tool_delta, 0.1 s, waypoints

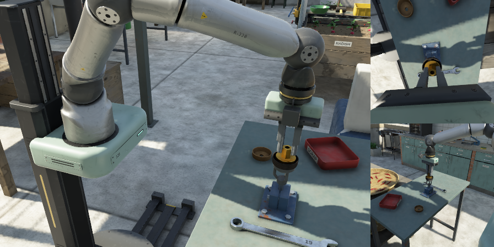R 220 408 624, 0 100 0, 92 0 -40, 19. Camera 576, -1 48 88, 100 2 0

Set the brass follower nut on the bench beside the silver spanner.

R500500490500500501481
